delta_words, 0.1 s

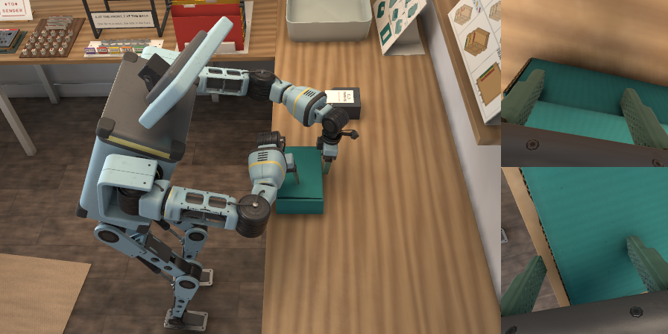R 22 1418 1172, 20 98 -1, 98 -20 -5, 85. L 177 1435 1274, -12 99 1, -6 0 -100, 80. Base. Camera 2265, -5 75 66, 100 7 0

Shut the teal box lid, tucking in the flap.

R left 1 down 6 tipleft 2 close 1 L down 1 B500500500
